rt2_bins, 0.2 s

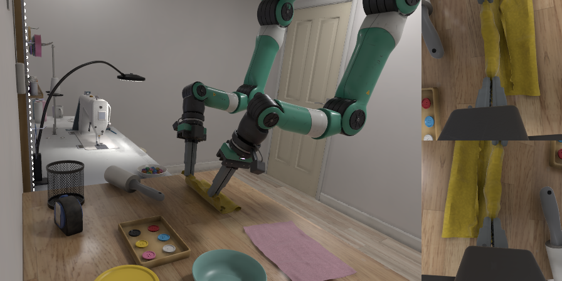R 359 -78 54, 20 38 -90, 98 -1 22, 2. L 363 64 53, 19 -39 -90, -98 1 -21, 2. Base. Camera 759 642 352, -53 -82 -23, -85 52 9

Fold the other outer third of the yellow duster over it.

0 112 128 132 128 102 128 255 112 128 132 128 101 128 255 128 128 128
